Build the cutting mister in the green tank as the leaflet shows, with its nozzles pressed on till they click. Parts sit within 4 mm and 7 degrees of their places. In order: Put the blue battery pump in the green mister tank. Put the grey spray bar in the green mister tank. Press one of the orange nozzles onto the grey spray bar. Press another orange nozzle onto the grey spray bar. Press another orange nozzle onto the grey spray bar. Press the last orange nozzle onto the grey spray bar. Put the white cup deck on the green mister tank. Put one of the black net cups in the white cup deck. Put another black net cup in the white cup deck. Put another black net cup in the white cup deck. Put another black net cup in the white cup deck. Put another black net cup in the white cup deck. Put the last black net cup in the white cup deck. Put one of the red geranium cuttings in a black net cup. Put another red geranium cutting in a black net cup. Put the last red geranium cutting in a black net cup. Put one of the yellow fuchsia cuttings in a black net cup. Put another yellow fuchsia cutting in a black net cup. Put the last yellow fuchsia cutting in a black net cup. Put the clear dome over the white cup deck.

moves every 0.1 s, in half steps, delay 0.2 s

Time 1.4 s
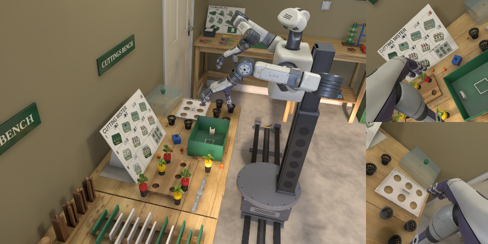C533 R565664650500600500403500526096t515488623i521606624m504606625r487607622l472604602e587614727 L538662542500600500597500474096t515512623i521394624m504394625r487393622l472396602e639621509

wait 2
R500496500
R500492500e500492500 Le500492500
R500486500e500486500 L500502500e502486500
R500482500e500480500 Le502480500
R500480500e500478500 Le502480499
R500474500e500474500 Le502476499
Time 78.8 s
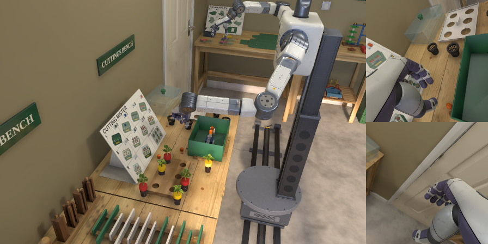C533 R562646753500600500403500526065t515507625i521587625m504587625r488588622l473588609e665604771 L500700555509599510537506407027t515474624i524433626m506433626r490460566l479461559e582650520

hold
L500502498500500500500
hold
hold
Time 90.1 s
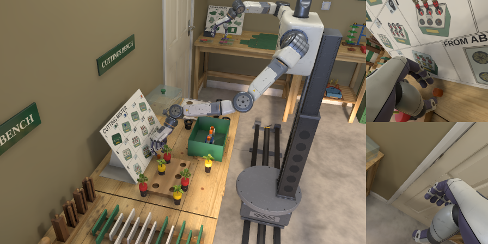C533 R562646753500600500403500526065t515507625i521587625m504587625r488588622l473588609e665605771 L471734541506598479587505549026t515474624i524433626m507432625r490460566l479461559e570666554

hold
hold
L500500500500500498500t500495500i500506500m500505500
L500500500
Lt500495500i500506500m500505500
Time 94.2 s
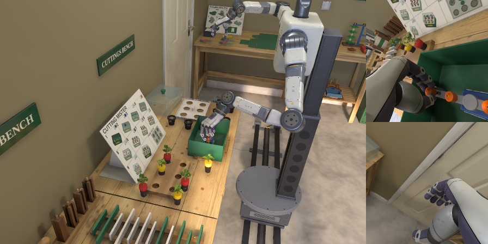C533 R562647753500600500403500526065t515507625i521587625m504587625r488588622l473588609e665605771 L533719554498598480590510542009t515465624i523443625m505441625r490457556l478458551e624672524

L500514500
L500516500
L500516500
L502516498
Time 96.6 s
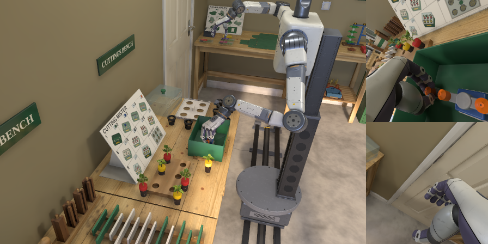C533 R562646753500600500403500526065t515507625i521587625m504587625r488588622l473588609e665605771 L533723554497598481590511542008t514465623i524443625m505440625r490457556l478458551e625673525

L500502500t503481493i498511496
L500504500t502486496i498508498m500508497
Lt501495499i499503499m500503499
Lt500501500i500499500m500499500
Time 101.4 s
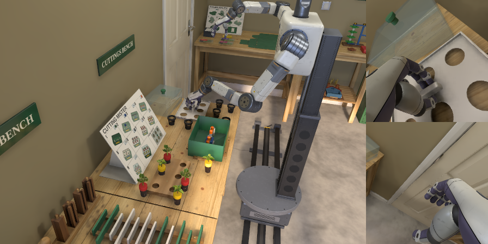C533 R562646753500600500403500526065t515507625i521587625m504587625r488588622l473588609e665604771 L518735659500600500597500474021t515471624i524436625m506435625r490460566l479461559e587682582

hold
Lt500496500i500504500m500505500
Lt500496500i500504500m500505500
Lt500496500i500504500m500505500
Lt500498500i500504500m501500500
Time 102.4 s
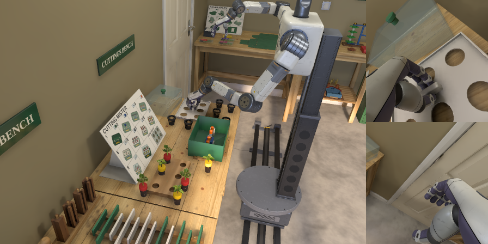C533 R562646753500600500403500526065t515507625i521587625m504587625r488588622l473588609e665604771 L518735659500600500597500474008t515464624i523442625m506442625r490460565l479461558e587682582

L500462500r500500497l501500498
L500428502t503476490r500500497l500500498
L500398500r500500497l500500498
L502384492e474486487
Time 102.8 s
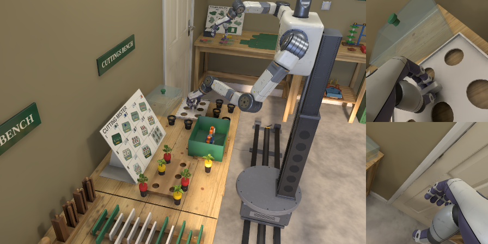C533 R562647753500600500403500526065t515507625i521587625m504587625r488588622l473588609e665604771 L518730659500600500597500474007t515464624i523442625m506442625r490460561l479461555e586682581

L505384476r500499497l500499498e469482475
L511402448e473484449
L518430418e492490424
L524462393r499499499l500499499
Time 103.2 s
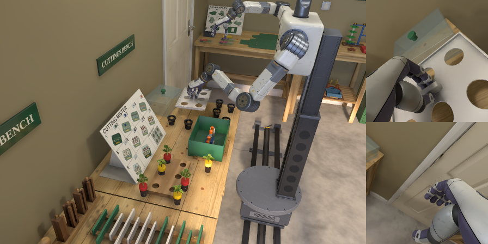C533 R562647753500600500403500526065t515507625i521587625m504587625r488588622l473588609e665605771 L519708656499600500597501474007t515464624i523442625m506443625r491459558l479460553e581679576

L527484381
L527494379
L527498381t502476490r500499499l500499499
L527498383
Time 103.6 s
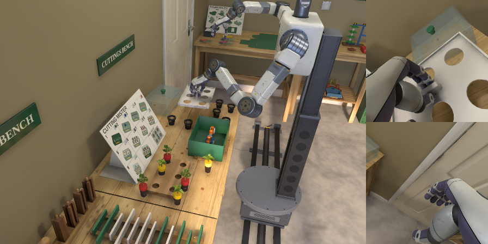C533 R562646753500600500403500526065t515507625i521587625m504587625r488588622l473588609e665604771 L523701635499600500597501474007t515464624i523442625m506443625r490458557l478459552e586678556

L527498383
L527496383e549450383
L527498379
L527498381
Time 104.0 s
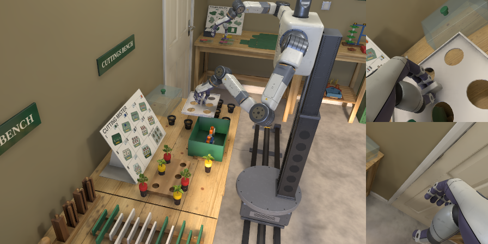C533 R562647753500600500403500526065t515507625i521587625m504587625r488588622l473588609e665604771 L528701612499600500597501474007t515464624i523442625m506443625r490458556l478458551e596672533

L527498381
L527498381
L527500381
L522510404
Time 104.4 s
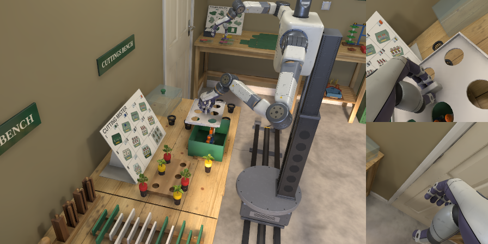C533 R562646753500600500403500526065t515507625i521587625m504587625r488588622l473588609e665604771 L534700588499600500597501474007t515464624i523442625m506443625r490458556l478458551e607654510

L513532436
L507540468
hold
L500506498
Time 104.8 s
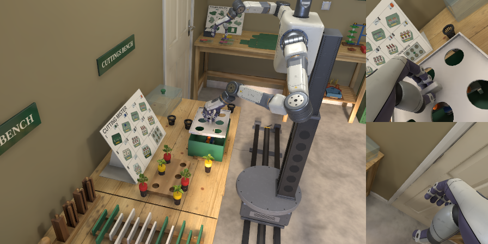C533 R562646753500600500403500526065t515507625i521587625m504587625r488588622l473588609e665604771 L537704571499600500597501474007t515464624i523442625m506443625r490458556l478458551e615641501

hold
hold
L500498500500504504500
L500502500500506506500
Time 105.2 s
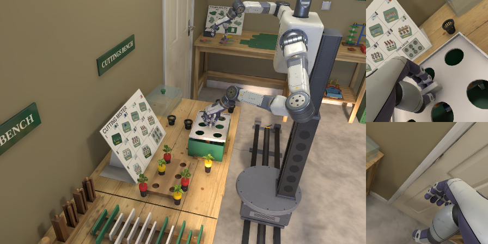C533 R562646753500600500403500526065t515507625i521587625m504587625r488588622l473588609e665604771 L537706570500600500597500474007t515464624i523442625m506443625r490458556l478458551e615642502

L500508500500504502500
L502514502502502496500
L502514502502500494500
L500512500502500494500
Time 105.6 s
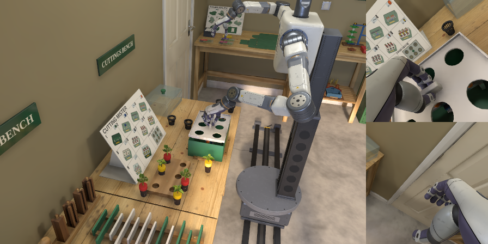C533 R562646753500600500403500526065t515507625i521587625m504587625r488588622l473588609e665604771 L537707570498600500596502472007t515464624i523442625m506443625r490458556l478458551e615642501

L496508498
L494506496
L492502496
L494500498500500502500
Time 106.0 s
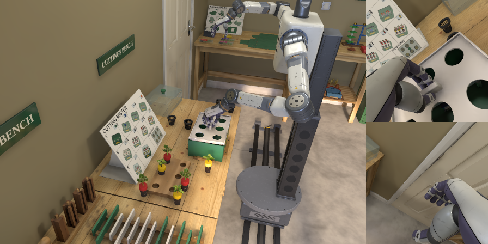C533 R562646753500600500403500526065t515507625i521587625m504587625r488588622l473588609e665604771 L537710570501600501596499471007t515464624i523442625m506442625r490458556l478458551e615642502

L496502500500500504500
L500504500498500506500
L502506500498500506500
L504508502498500506500
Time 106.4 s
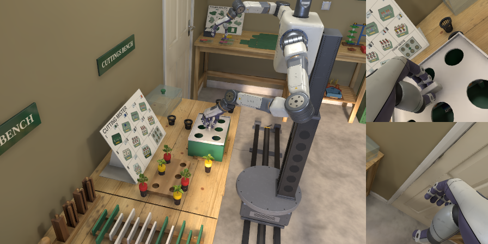C533 R562646753500600500403500526065t515507625i521587625m504587625r488588622l473588609e665604771 L536710569500600501596500471007t515464624i523442625m506443625r490458556l478458551e615643502

hold
L504502502500500502500
hold
L502500502
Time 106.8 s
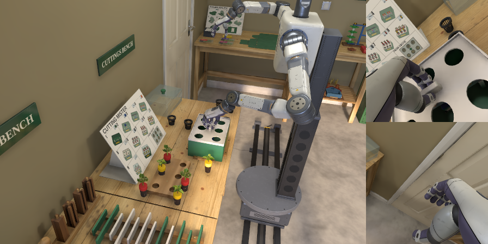C533 R562646753500600500403500526065t515507625i521587625m504587625r488588622l473588609e665604771 L537712570496600500596503471007t515464624i523442625m506443625r490458556l478458551e617645503

hold
hold
hold
L500500500t501488496i499506498m499507497
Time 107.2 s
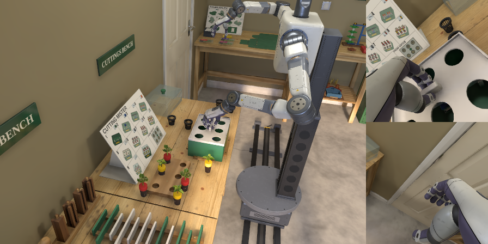C533 R562646753500600500403500526065t515507625i521587625m504587625r488588622l473588609e665604771 L537712570496600500596504471008t515465624i523442625m506442626r490458556l478458551e617645503

Lt500499500i500501500m500501500
Lt500502500i500498500m500498500
Lt500504500i500496500m500496500
Lt500506500i500493500m500493500r500501502l500501501
Lt500505500i500495500m500494500r500503503l501503503
Li500498500m500497500r500501506l500501504
Lr500501504l500501503
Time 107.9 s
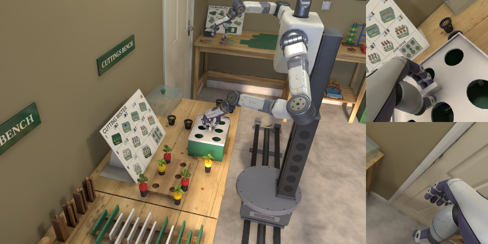C533 R562646753500600500403500526065t515507625i521587625m504587625r488588622l473588609e665604771 L537712570496600500596504471021t515471624i523435625m506436626r490459558l478459552e617645503

L500486500r500500503l501501505
L500460500r500500502
L504450518500504500500t500511500i500488500m500488500r500500502l501500503
L513464554500512500500t500518500i500481500m500482500r500500502
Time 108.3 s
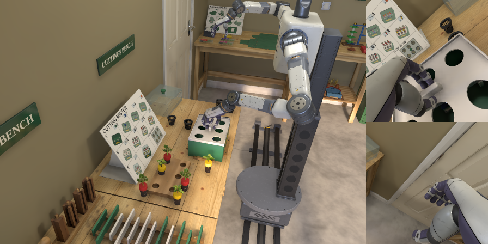C533 R562646753500600500403500526065t515507625i521587625m504587625r488588622l473588609e665604771 L537709570496600500596504471022t515472624i523435625m506435626r490460563l479461558e617643502

L520488586498518498500r500500502l500500501
L524502607498522498500r500500502
L525510615500524498500
L527514617500524500500
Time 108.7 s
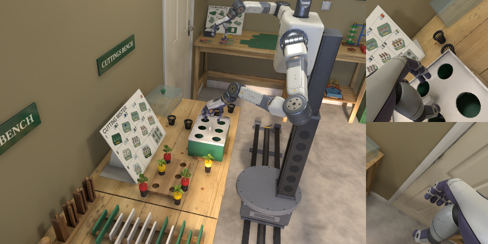C533 R562646753500600500403500526065t515507625i521587625m504587625r488588622l473588609e665604771 L540704584497600500592503462057t515489624i523417625m506417626r490460565l479461559e612650506

L527514615500524500500
L525512615500524498500
L525512617500526498500
L525514617500526498500
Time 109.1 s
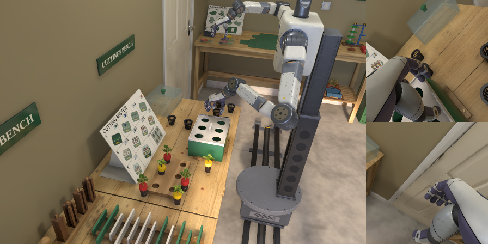C533 R562646753500600500403500526065t515507625i521587625m504587625r488588622l473588609e665604771 L546707607497600500585502447058t515490624i523417625m506417626r490460566l479461559e607666521

L527514615500524498500
L527514615502524498500
L527514613500524500500
L525514615500524500500
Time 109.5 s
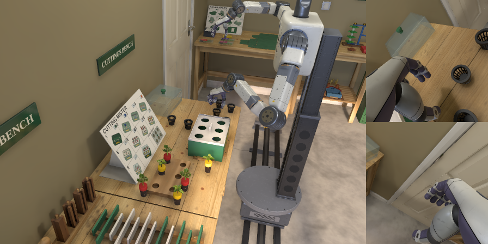C533 R562646753500600500403500526065t515507625i521587625m504587625r488588622l473588609e665604771 L552710630499600500574501433058t515490624i523417625m506417626r490460566l479461559e601677538

L525512615500524498500
L525512617500524498500
L527514615500524498500
L527518615502524500500e474508589
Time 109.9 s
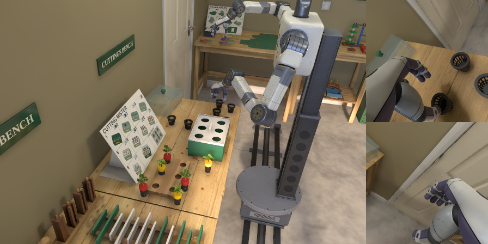C533 R562646753500600500403500526065t515507625i521587625m504587625r488588622l473588609e665604771 L557713653500600499562500421058t515490624i523417625m506417626r490460566l479461559e596683557

L522528593502520500500
L513542560502514500500
L505542526
L502524506
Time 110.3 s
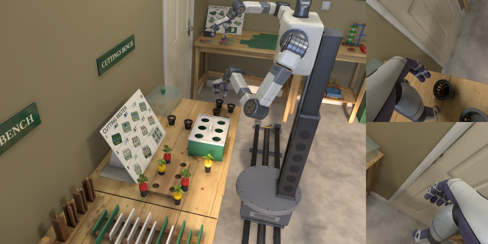C533 R562647753500600500403500526065t515507625i521587625m504587625r488588622l473588609e665604771 L562718672500600500550500413058t515490624i523417625m506417626r490460566l479461559e592685572

L500506500500500500500
hold
hold
L500516500
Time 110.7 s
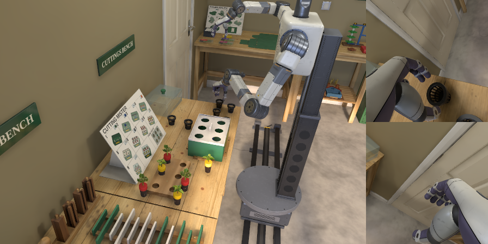C533 R562646753500600500403500526065t515507625i521587625m504587625r488588622l473588609e665604771 L562721673500600500549500413058t515490624i523417625m506417626r490460566l479461559e593685572

L500532500
L500540498
L500536500
L500522500
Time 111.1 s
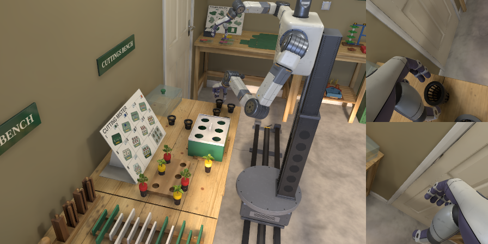C533 R562646753500600500403500526065t515507625i521587625m504587625r488588622l473588609e665604771 L562726673500600500549500413058t515490624i523417625m506417626r490460566l479461559e594685572

hold
L500500500
Lt500493500i500506500m500506500
Lt500497500i500501500m500501499
Lt500493500i500503500m500503499r500500499l500500499
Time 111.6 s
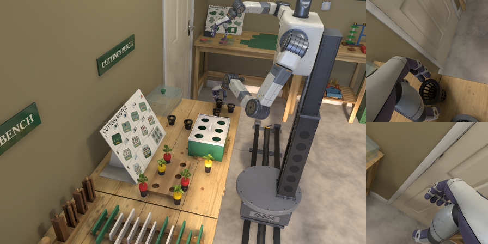C533 R562646753500600500403500526065t515507625i521587625m504587625r488588622l473588609e665604771 L562729673500600500549500413058t515489624i523417625m506417626r490460566l479461559e595686572

Lt500496500i500505500m500505500r500500501l500500501
Lt500496500i500505500m500504500r500500501
Lt500501500i500505500m500499500
Lt500497500i500501500m500501500l500500499
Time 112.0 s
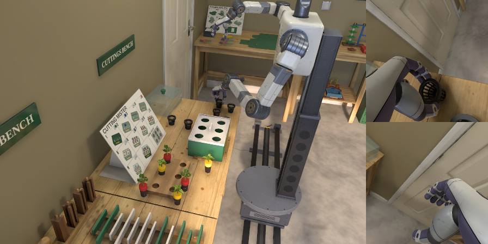C533 R562646753500600500403500526065t515507625i521587625m504587625r488588622l473588609e665604771 L562729673500600500550500413046t515484624i524423625m506422625r490460566l479461560e595686572

Lt501492499i500502500m500504499r500500498l500500498
Lt501487498i500504499m500506499r500500497l501500497
Lr500500497
L500496500t501488498i499506499m500507499r500500497l501499497
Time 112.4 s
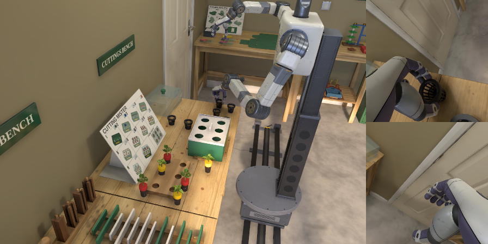C533 R562646753500600500403500526065t515507625i521587625m504587625r488588622l473588609e665604771 L562729673500600500550500413045t515482624i524423625m506423625r490460565l479461558e595686572

L500476500r500500497
L498448498r500500497l500500498
L496420490r500500497l500500498
L491406476
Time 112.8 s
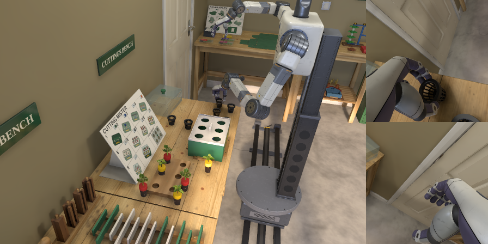C533 R562646753500600500403500526065t515507625i521587625m504587625r488588622l473588609e665604771 L562724673500600500550500413043t515482624i524424625m506423625r490460561l479460555e594685572

L479420444r500499497l500499498
L468448413500502500500
L462470393500504498500
L461476389r499499499l500499498
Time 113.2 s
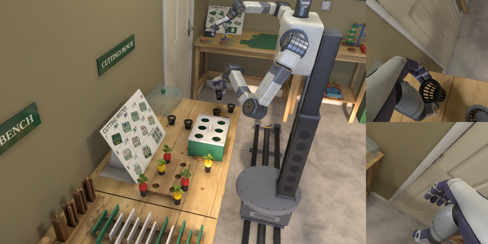C533 R562647754500600500403500526065t515507625i521587625m504587625r488588622l473588609e665604771 L558709663500600500549500413043t515482624i524424625m506423625r490459558l479459553e589682564

L461478389500504500500
L460478391500504500500
L460478391t500489499r500499499
L460478391500502500500
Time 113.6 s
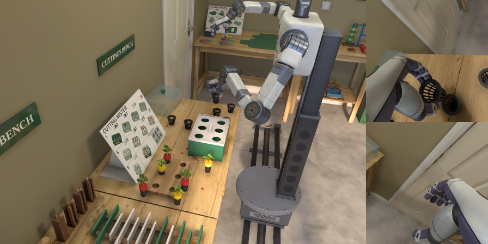C533 R562646753500600500403500526065t515507625i521587625m504587625r488588622l473588609e665604771 L550704641500600501547501412043t515482624i524424625m506423625r490459557l478459551e588674544

L460478391500504500500
L460478391
L460478391498504498500
L460478391
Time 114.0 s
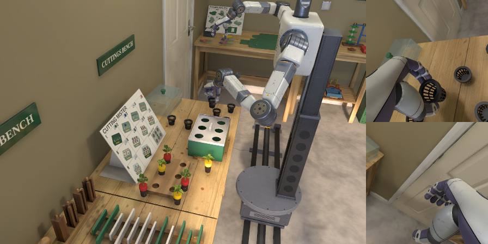C533 R562646753500600500403500526065t515507625i521587625m504587625r488588622l473588609e665604771 L542700619500600501545501411043t515482625i524424625m506423625r490458556l478459551e589661525

L459480389500504500500
L462486397
L472510423500502500500
L483532454
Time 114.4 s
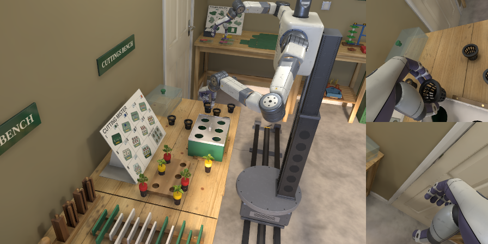C533 R562646753500600500403500526065t515507625i521587625m504587625r488588622l473588609e665604771 L534696598500600501543501410043t515482625i524424625m506423625r490458556l478459551e593646510

L494532482
hold
hold
L502500500
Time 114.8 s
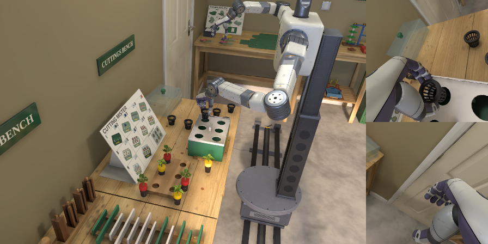C533 R562646753500600500403500526065t515507625i521587625m504587625r488588622l473588609e665604771 L531700591500600500542500409043t515482625i524424625m506423625r490458556l478459551e594644508

hold
L502504500500500502500
L502508502500500506500
L504522502500500506500
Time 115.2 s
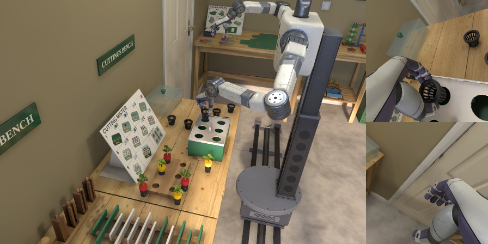C533 R562646753500600500403500526065t515507625i521587625m504587625r488588622l473588609e665604771 L532700591500600500542501409043t515482625i524424625m506423625r490458556l478459551e595644508

L502536500500500504500
L502546500
L500548498
L500538500
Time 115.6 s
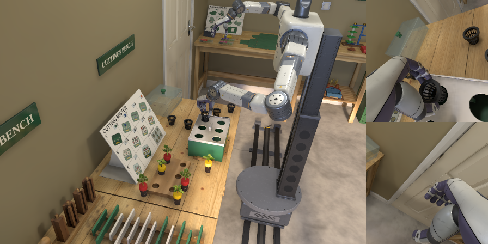C533 R562646753500600500403500526065t515507625i521587625m504587625r488588622l473588609e665604771 L532706592497600500542502409043t515482625i524424625m506423625r490458556l478459551e596646509

L500524500
L500510500
L500504500
hold
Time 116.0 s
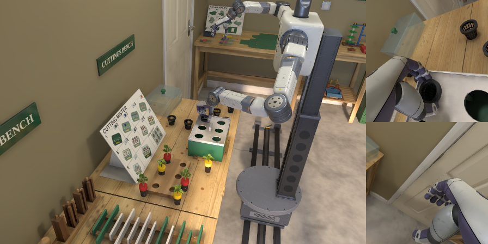C533 R562646753500600500403500526065t515507625i521587625m504587625r488588622l473588609e665604771 L532712591497600500542502409043t515482625i524424625m506423625r490458556l478459551e597648510

hold
Lt501491499i500504500m500504499r500499500
Lt500497500i500501500m500502500
Lt500501500i500499500m500499500r500501500
Lt500503500i500497500m500497500r500501500
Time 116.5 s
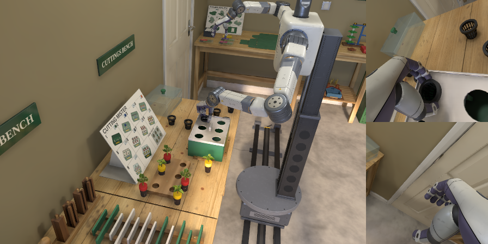C533 R562646753500600500403500526065t515507625i521587625m504587625r488588622l473588609e665604771 L532712591497600500542502409044t515482625i524424625m506423625r490457556l478458551e597649510

Lt500505500i500495500m500495500
Lt500507500i500495500m500495500r500500503l500501503
Li500498500m500498500r500501504
Lt501505500r500501507l501502506
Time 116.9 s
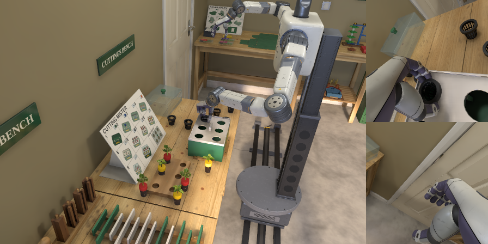C533 R562646753500600500403500526065t515507625i521587625m504587625r488588622l473588609e665604771 L532712592497600500542502409051t515485625i524420625m506419626r490458556l478459551e597649510

L500498500l500501503
L506478508r500500504l500500502
L514460520t500502500i500498500m500499500l500500502
L533464549500496500500t500500499r500500502
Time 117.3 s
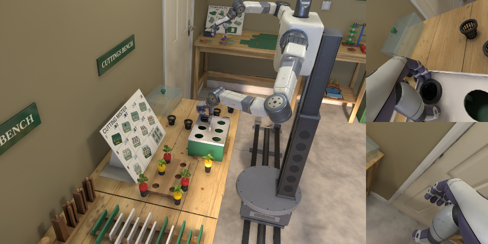C533 R562646753500600500403500526065t515507625i521587625m504587625r488588622l473588609e665604771 L532712592497600500542501409058t515490625i524418625m506418626r490459564l478461556e597648510

L552486577500494498500t500499500
L564502595500494498500l501500502
L566504600500494498500
L566504596500492500500
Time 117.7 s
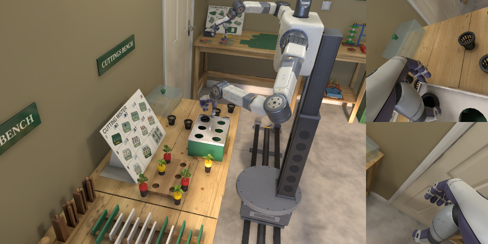C533 R562646753500600500403500526065t515507625i521587625m504587625r488588622l473588609e665604771 L540707603497600500545501411059t515490624i524417625m506417626r490459566l478461558e597654514

L566504596500492500500
L568502596500492498500
L566502596500494498500
L566504596500494498500
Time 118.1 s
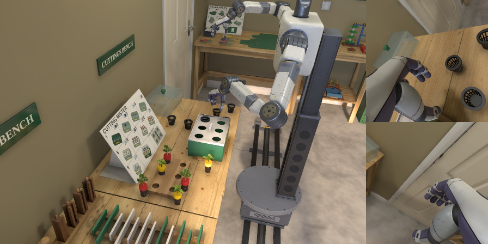C533 R562646753500600500403500526065t515507625i521587625m504587625r488588622l473588609e665604771 L553707622498600500549501413059t515490625i524417625m506417626r490459566l479461560e599669527

L566504598500494498500
L566504598500492498500
L566508596500492500500
L560528585500494500500
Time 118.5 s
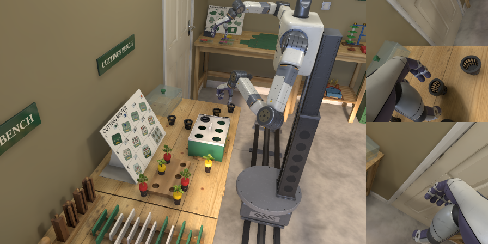C533 R562646753500600500403500526065t515507625i521587625m504587625r488588622l473588609e665604771 L567708641499600500553500415059t515490625i524417625m506417626r490459566l479461560e603682546

L552548573500496500500
L533562547
L514560520
L502540504
